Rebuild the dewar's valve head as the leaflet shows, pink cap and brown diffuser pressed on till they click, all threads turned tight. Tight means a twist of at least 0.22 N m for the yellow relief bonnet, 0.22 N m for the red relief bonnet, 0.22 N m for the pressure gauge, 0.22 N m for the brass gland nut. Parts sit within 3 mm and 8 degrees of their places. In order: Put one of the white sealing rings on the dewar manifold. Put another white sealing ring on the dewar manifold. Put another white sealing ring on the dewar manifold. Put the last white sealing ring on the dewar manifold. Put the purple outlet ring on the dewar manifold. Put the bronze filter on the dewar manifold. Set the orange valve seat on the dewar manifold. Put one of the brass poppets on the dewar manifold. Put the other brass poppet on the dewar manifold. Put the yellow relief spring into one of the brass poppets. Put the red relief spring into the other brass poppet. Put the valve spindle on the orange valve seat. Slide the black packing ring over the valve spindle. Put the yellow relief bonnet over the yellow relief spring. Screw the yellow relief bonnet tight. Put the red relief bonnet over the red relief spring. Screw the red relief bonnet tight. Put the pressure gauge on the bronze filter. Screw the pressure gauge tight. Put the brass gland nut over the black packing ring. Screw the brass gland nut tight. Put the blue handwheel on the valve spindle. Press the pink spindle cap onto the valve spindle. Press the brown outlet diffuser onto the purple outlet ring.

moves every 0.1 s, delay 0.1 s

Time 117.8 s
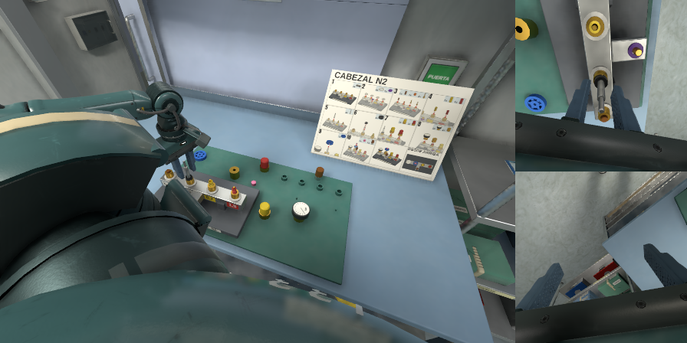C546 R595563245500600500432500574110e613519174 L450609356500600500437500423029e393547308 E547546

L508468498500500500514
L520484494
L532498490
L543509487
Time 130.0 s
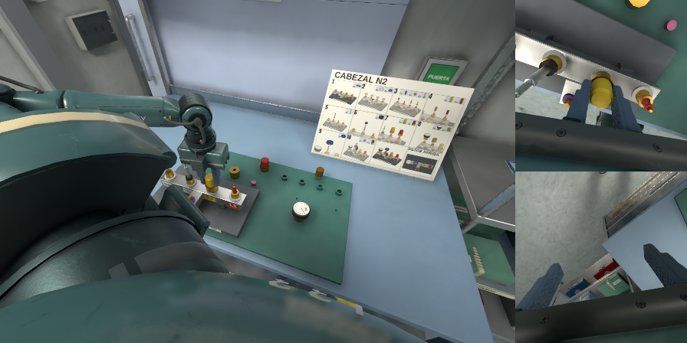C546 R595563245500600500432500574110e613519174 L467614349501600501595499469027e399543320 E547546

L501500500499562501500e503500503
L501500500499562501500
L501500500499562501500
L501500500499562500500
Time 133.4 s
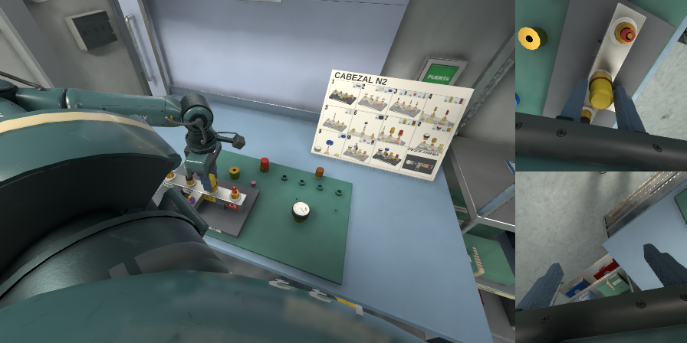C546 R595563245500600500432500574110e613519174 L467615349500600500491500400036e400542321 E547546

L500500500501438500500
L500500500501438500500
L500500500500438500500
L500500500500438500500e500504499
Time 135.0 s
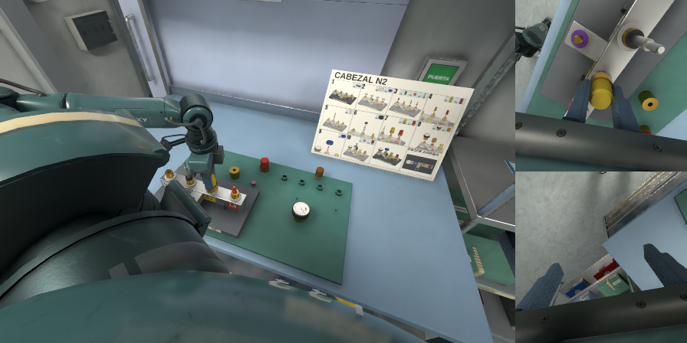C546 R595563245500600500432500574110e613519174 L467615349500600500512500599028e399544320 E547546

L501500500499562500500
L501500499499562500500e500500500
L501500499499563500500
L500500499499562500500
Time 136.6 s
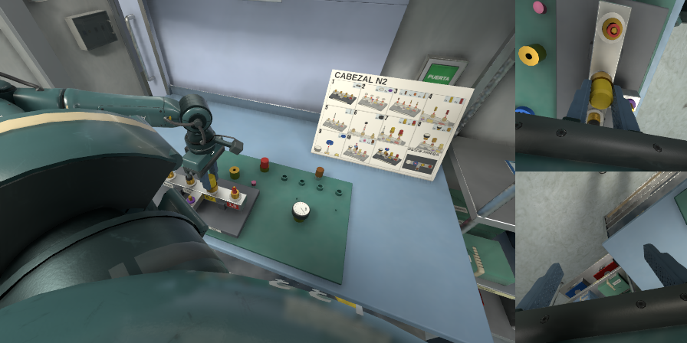C546 R595563245500600500432500574110e613519174 L467615349501600500449501414027e400541320 E547546

L500500500499562501500e502499502
L500500500499562501500
L500500500499562501500
L500500500499562501500e502500502
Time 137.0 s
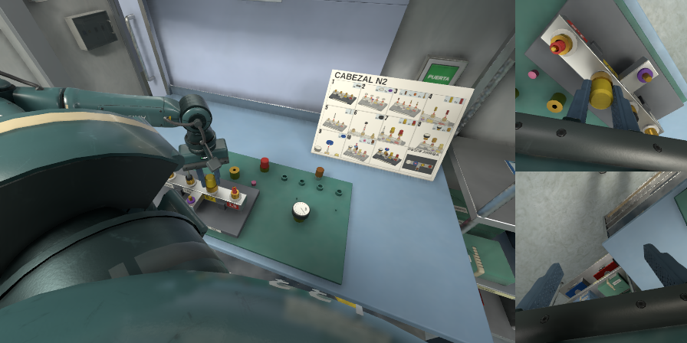C546 R595563245500600500432500574110e613519174 L467615349501600500401501486027e400541320 E547546

L500500500499562501500
L500500500500562501500
L500500500500553501510
L501500500500512501500e502502501
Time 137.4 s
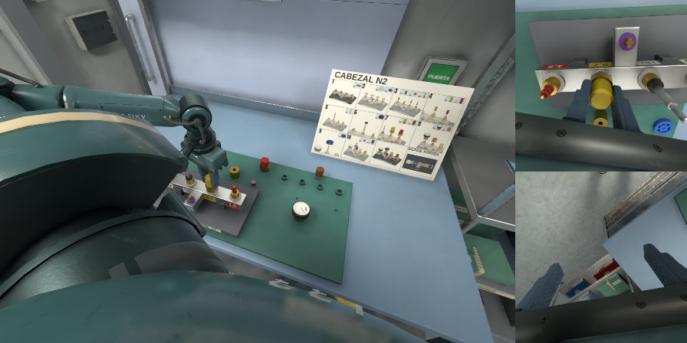C546 R595563245500600500432500574110e613519174 L467615349501600500426501567027e400540320 E547546

L500500500500468501500
L500500500500444501500
L500499500501438501500
Re501500500 L500500500501438500500e500503499
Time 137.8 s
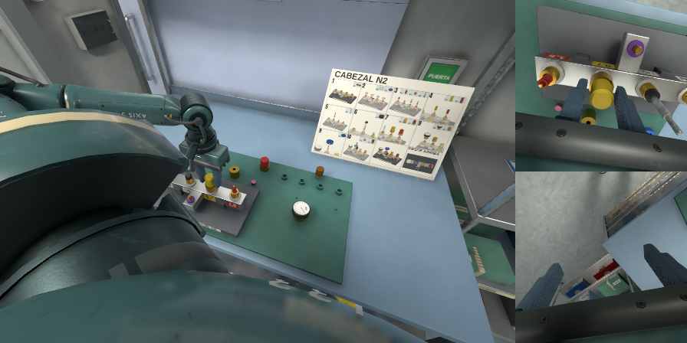C546 R595563245500600500432500574110e613519174 L467614349500600500404500530037e400540321 E547546

L500500500501438500500
L500500500501438500500
L500500500500438500500e499501499
L500500500501438500500
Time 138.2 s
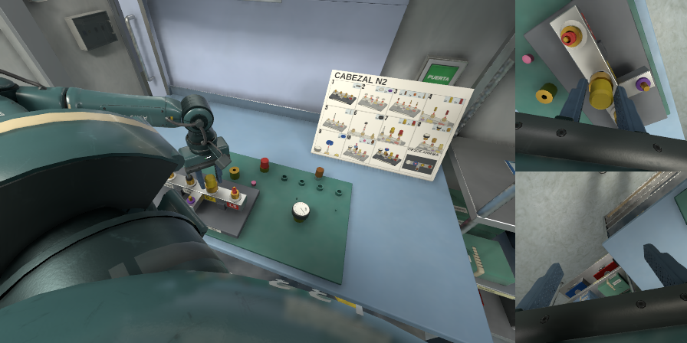C546 R595563245500600500432500574110e613520174 L467615349500600500417500444037e400541321 E547546

L500500500501438500500
L500500500501438500500e499504498
Re499497498 L500500500501438500500
L500500500501438500500
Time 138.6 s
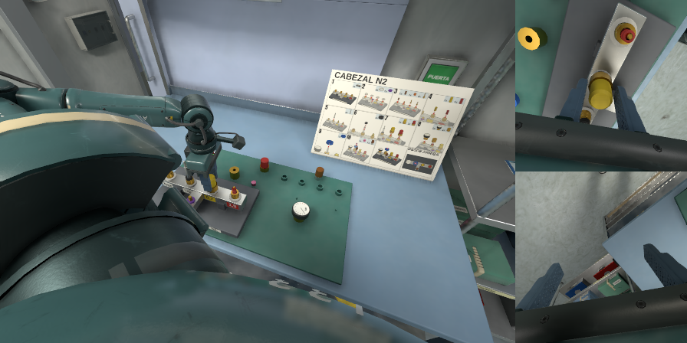C546 R595563245500600500432500574110e613519174 L467615349500600500492500400037e400542321 E547546

L500500500500438500500
L500500500500438500500
L500500500501438500500e500502499
L500500500501438500500
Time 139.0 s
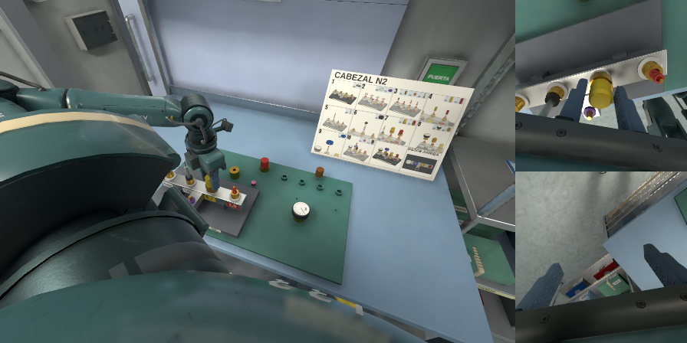C546 R595563245500600500432500574110e613519174 L467615349500600499572500431037e400542321 E547546

L500500500501439500500e499505498
L500500500501438500500
L500500500501438500500
L500500500500438500500
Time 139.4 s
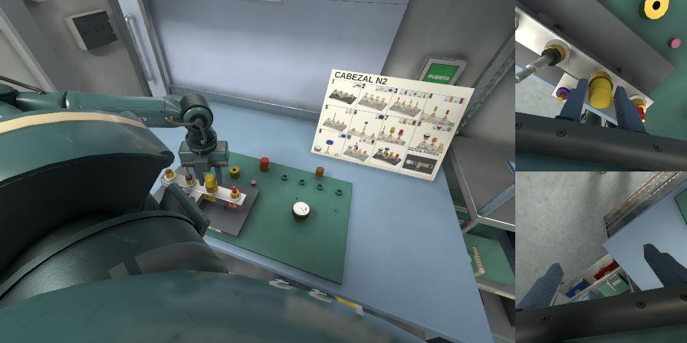C546 R595563245500600500432500574110e613519174 L467615349500600500599500513037e400543320 E547546

L500500500500438500500e501503500
L500500500501438500500
L500500500501438500500
L500500500500438500500e499502499
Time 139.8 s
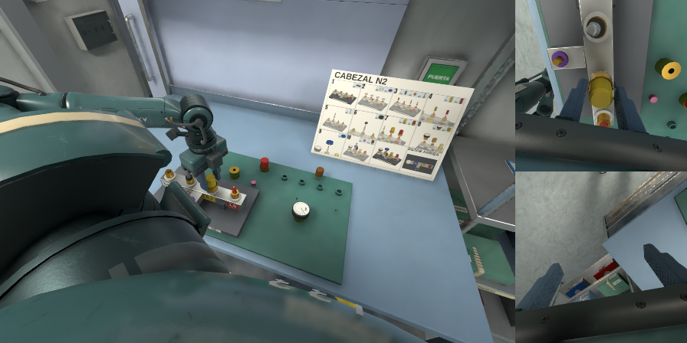C546 R595563245500600500432500574110e613519174 L467615349500600500552500585037e400544320 E547546

L500500500500442500500
L500500500500463500500
L500500500500486501500
L500500500
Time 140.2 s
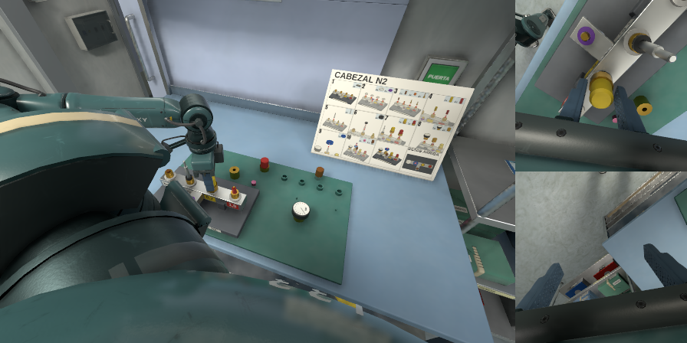C546 R595563245500600500432500574110e613519174 L467615349500600500489500599037e399544320 E547546

L500500500500500500500
L500500500500504500479
L500500500500525500500
L500500500500548500500e498501498
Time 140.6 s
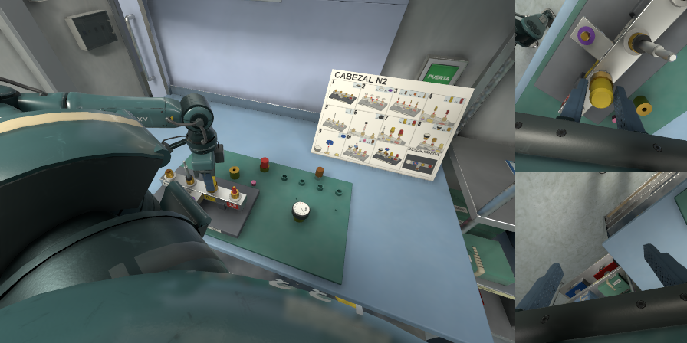C546 R595563245500600500432500574110e613519174 L467615349500600500494500600031e400544320 E547546

L500500500499559500500
L500500500499562500500
L500500500499562500500
L500500500499562500500e501501500
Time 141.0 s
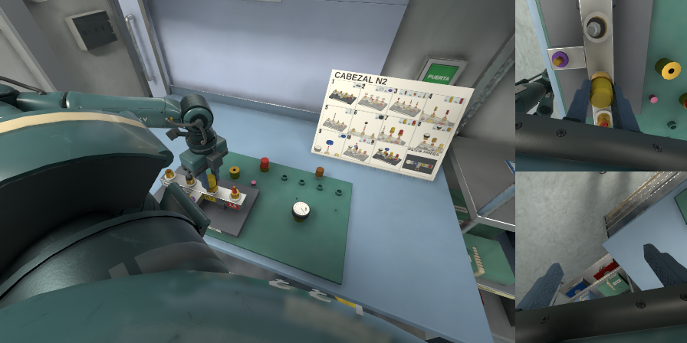C546 R595563245500600500432500574110e613519174 L467615349500600501570500571027e400543320 E547546

L500500500498562500500
L500500500498562500500
L500500500499562501500
L500500500499562501500e501501501
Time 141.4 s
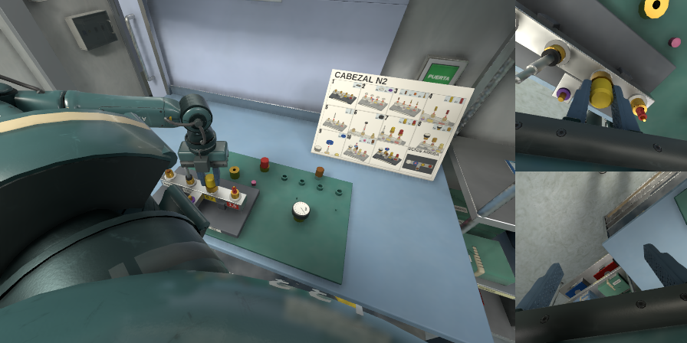C546 R595563245500600500432500574110e613519174 L467615349501600500600499490027e399543320 E547546

L500500500499562501500
L501500500499562501500
L501500500499562501500
L501500500499562500500e501499501
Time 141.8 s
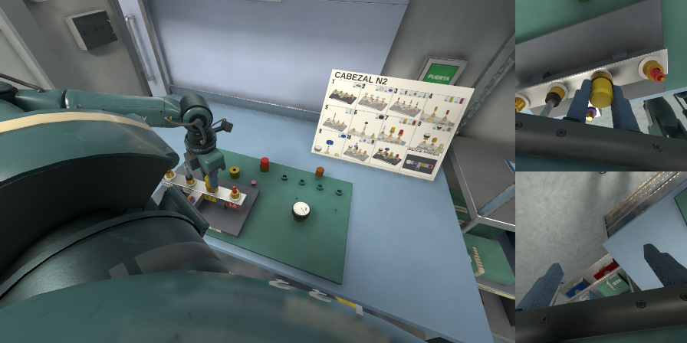C546 R595563245500600500432500574110e613519174 L467615349500600500555500416027e400542320 E547546

L501500500499562500500
L501500500499562500500
L501500500499562500500e501499501
L501500499499562500500
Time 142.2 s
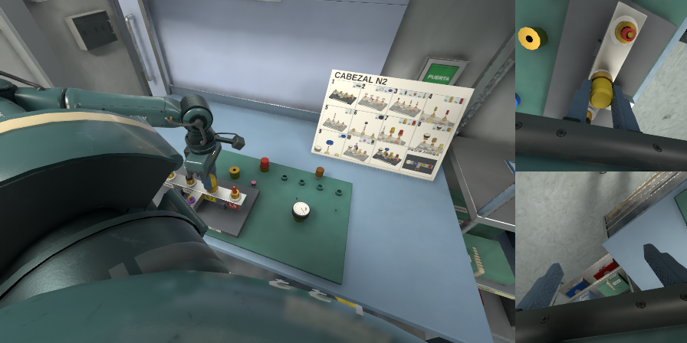C546 R595563245500600500432500574110e613519174 L467615350500600501469501405027e400541321 E547546

L501500499498562500500
L501500499498562501500e501500501
L501500499498562501500
L501500499499562501500
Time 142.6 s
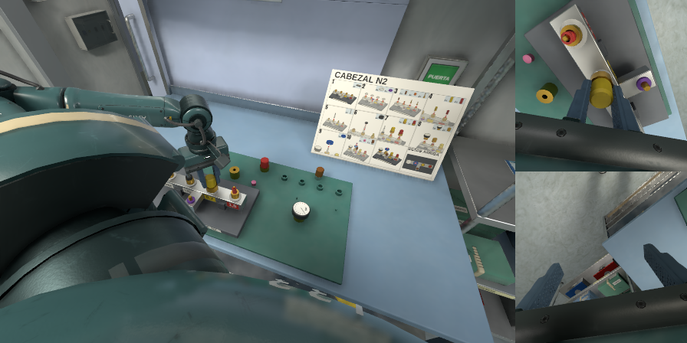C546 R595563245500600500432500574110e613519174 L467615350501600501407501464027e400541320 E547546

L501500499499562501500
L500500499499562501500e502501501
L500500499499562501500
L500500499499554501510
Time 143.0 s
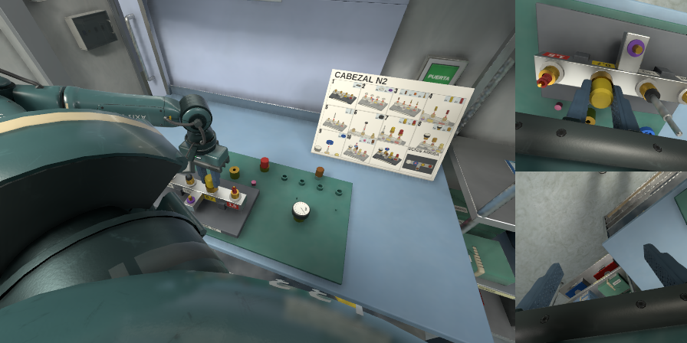C546 R595563245500600499432500574110e613518174 L467615350501600501413501550027e400540320 E547546

L500500499499513501500
L500500500500468501500e501502501
L500500500500443501500
L500500500500439500500
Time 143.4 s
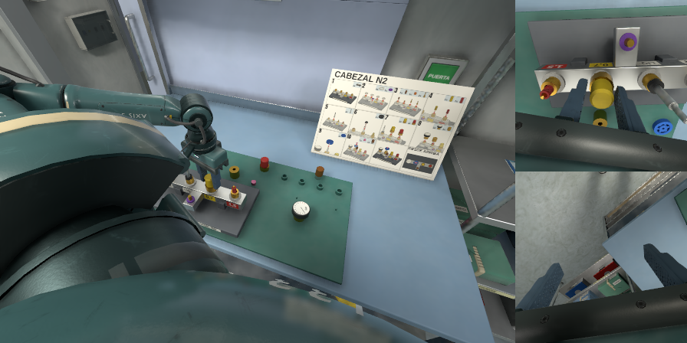C546 R595562245500600500432500574110e613518174 L467614349500600500413500550037e400539321 E547546

Re501500500 L500500500501439500500e500502499
L500500500501438500500
L500500500501438500500
L499501500500438500500e500501499
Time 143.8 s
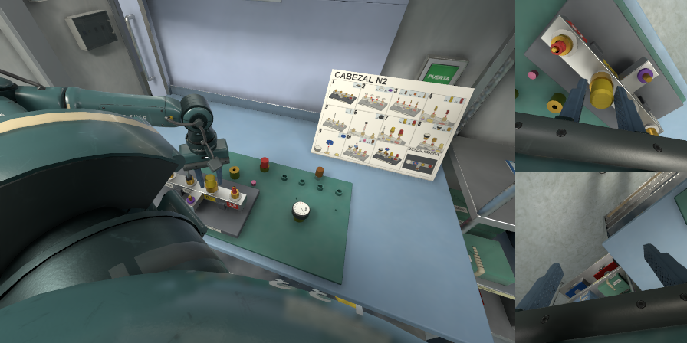C546 R595563245500600500432500574110e613519174 L467615349500600500407500464037e400541321 E547546

L500500500501438500500
L500500500501438500500
L500500500501438500500e500502499
L500500500500439500500
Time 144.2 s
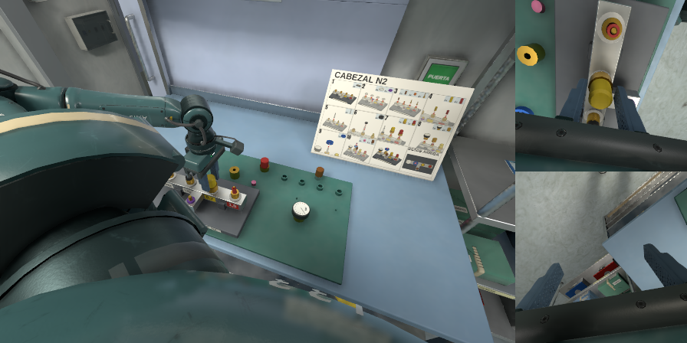C546 R595563245500600500432500574110e613519174 L467615349500600500469500405037e400541321 E547546

L500500500501439500500e500503499
L500500500501438500500
L500500500501438500500
L500500500500438500500e501503500
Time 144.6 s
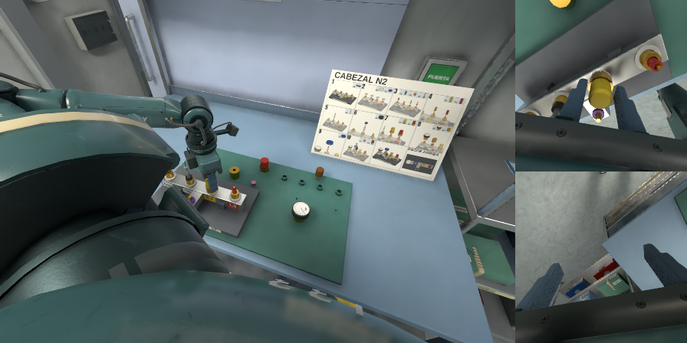C546 R595563245500600500432500574110e613519174 L467615349500600500554500416037e400542320 E547546

L501500500501438500500
L500500500501438500500
L500500500501438500500e498502498
L500500500500438500500
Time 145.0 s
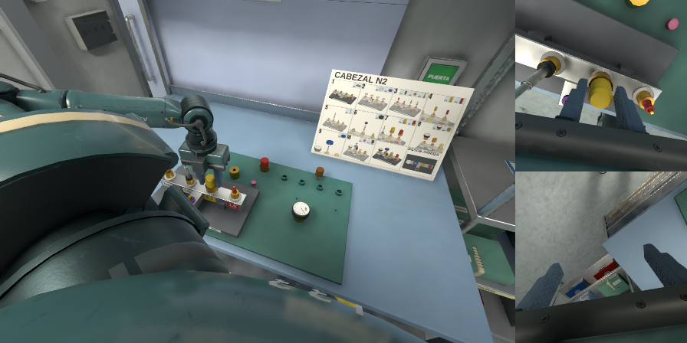C546 R595563245500600500432500574110e613519174 L467615349500600500599500489037e400542320 E547546

L500500500500439500500
L500500500501439500500e500503499
L500500500501438500500
L500500500501438500500
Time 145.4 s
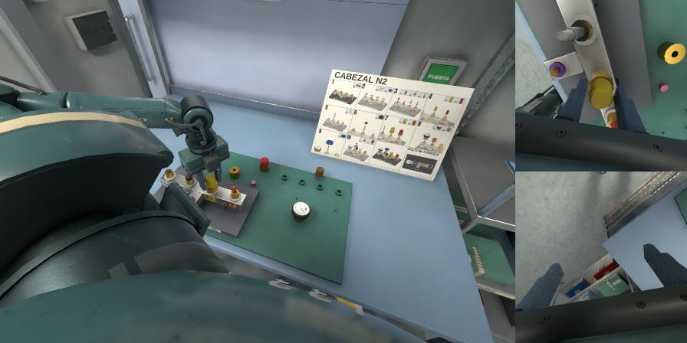C546 R595563245500600500432500574110e613519174 L467615349500600500571500570037e400544320 E547546

L500500500500438500500e500501500
L500500500500446500479
L500500500500486500500
L500500500500530500500e500499500
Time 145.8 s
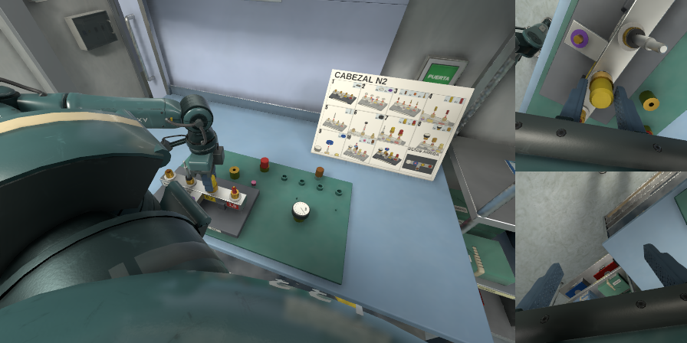C546 R595563245500600500432500574110e613519174 L467615349500600500501500600032e400544320 E547546

L500500500499553500500
L500500500499558500500e500500500
L500500500499558500500
L500500499499558500500
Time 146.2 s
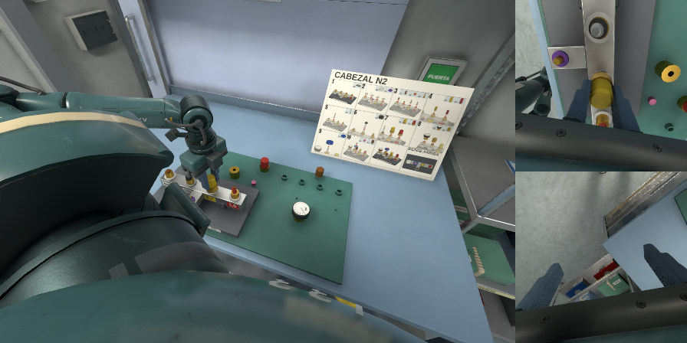C546 R595563245500600500432500574110e613519174 L467615350500600501567499574027e399543320 E547546

L500500499499557500500e502499501
L500500499498558501500
L500500499498558501500
L500500499499558501500e501500501
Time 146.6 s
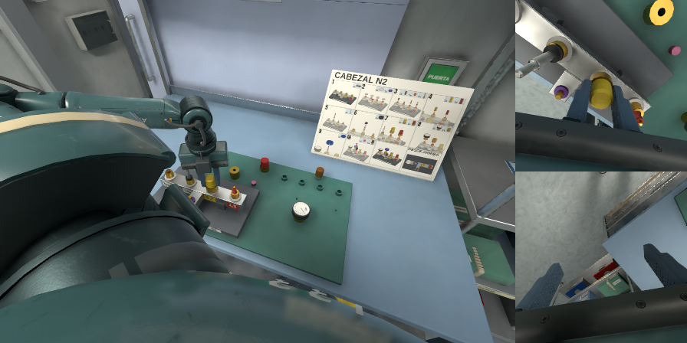C546 R595563245500600500432500574110e613519174 L467615349501600501600499500027e400543320 E547546

L500500500499558501500
L500500500499558501500
L500500500499557501500e501498502
L500500500499558501500
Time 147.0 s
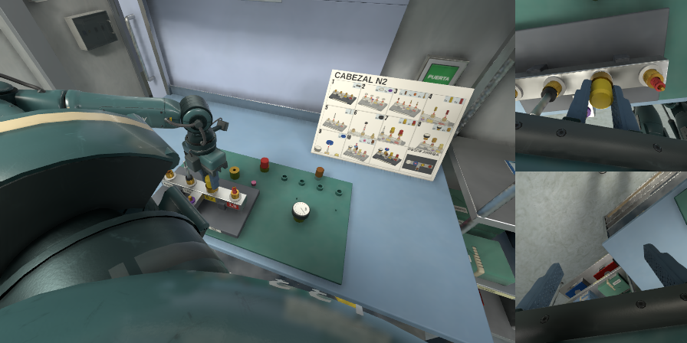C546 R595563245500600500432500574110e613519174 L467615349501600500568500426027e400542320 E547546

L500500500499558501500
L500500500499558501500e501501501
L500500500499558500500
L501500500499558500500
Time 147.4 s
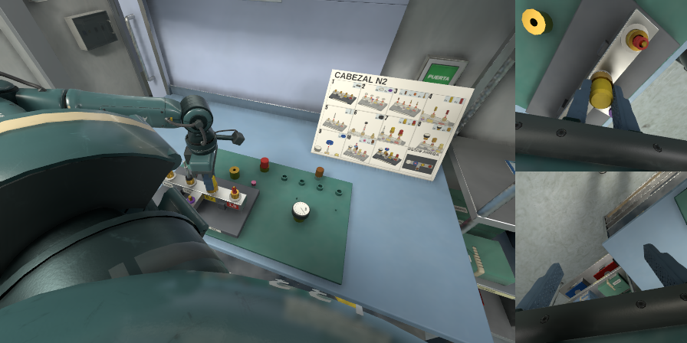C546 R595563245500600500432500574110e613519174 L467615349500600500491500400027e400542321 E547546

L501500499499558500500
L501500499499558500500e502500501
L500500499499558501500
L500500499498558501500
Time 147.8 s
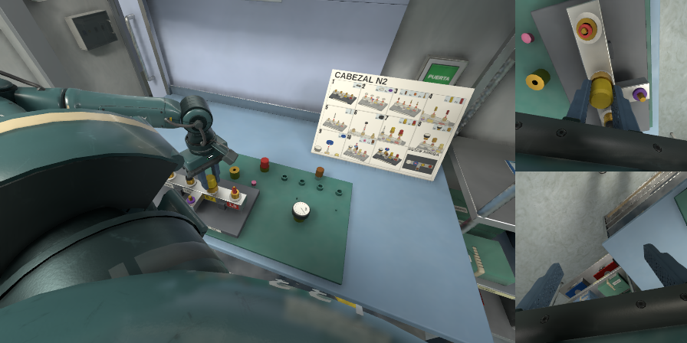C546 R595563245500600500432500574110e613519174 L467615349501600501420501439027e400541320 E547546

L500500499498558501500
L500500499499554501500e502501501
L500500501500535501500
L501500501500516501500
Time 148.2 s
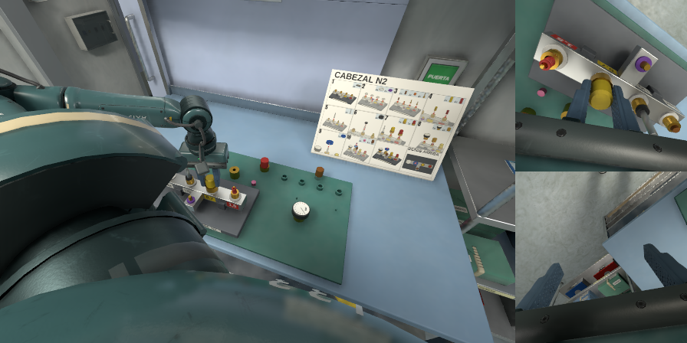C546 R595563245500600500432500574110e613519174 L466615349500600500401500511028e400540321 E547546

hold
hold
L501500500500505500500
L501500500500508500500
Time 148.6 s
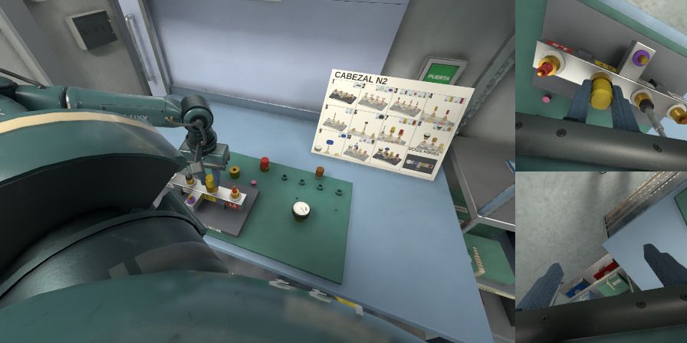C546 R595563245500600500432500574110e613519174 L467615349500600500402500518027e400541321 E547546

hold
L500500499500503500500
hold
hold
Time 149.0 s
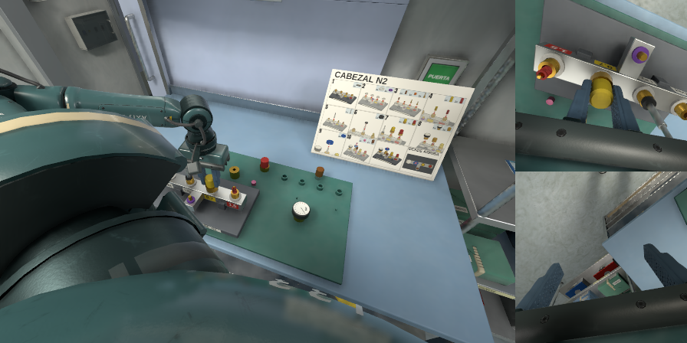C546 R595563245500600500432500574110e613519174 L467615349501600500403501524027e400540321 E547546

L500500499500501501510
hold
hold
L500500500500500500500
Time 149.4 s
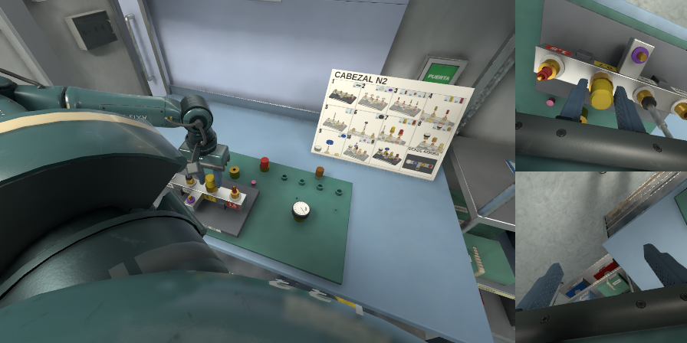C546 R595563245500600500432500574110e613519174 L467615349500600500403500525037e400540321 E547546

L500499501
L500492500
L501484501500498500500
L504477503500493500500
L508475508500487500506
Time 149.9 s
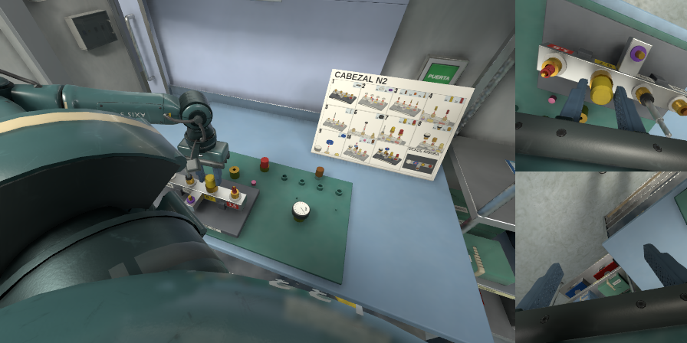C546 R595563245500600500432500574110e613519174 L467612349500600500403500524037e400540320 E547546

L519483519500479500500
L530495529500472500500
L536507535500469500500
L538513536500469500500
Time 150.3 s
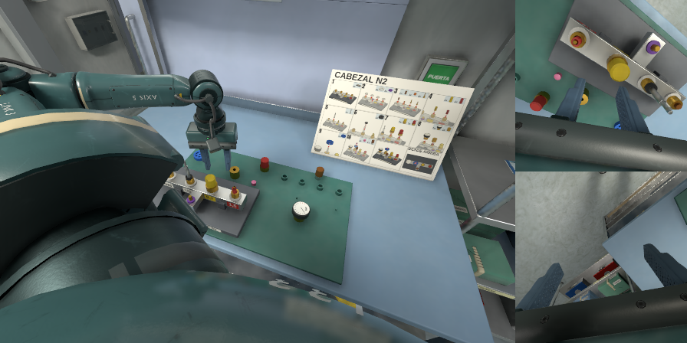C546 R595563245500600500432500574110e613519174 L474605357500600500400500496043e406540328 E547546

L537517536501469500500
L537519536501469500500e543499530
L536521535501468500500e545500527
L536520535501469500500e547502523
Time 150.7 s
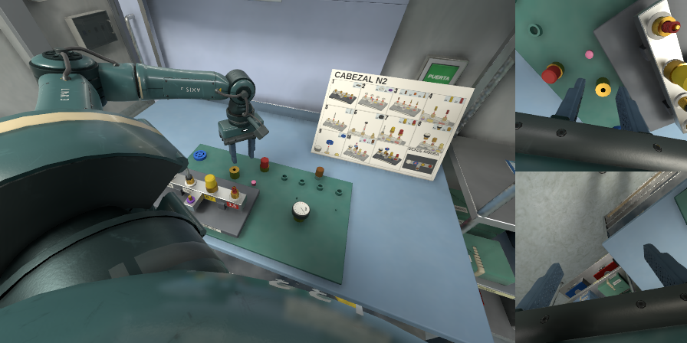C546 R595563245500600500432500574110e613519174 L490612371500600499412499453043e423541342 E547546

L531518531501475500500e541504517
L525516525501482500500
L515515516501491500500
L508513508501497499500
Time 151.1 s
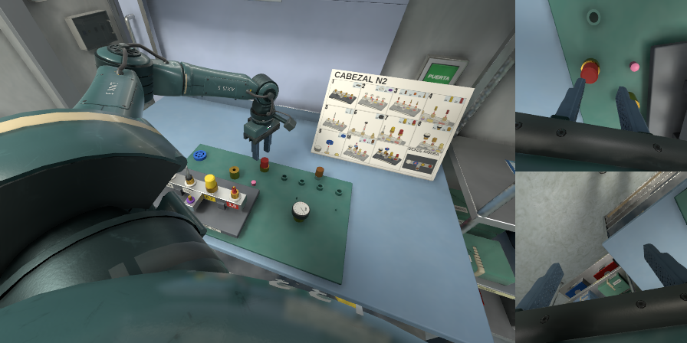C546 R595563245500600500432500574110e613519174 L503619384500600499435499424043e441542350 E547546

L503507504
L501503501
hold
hold
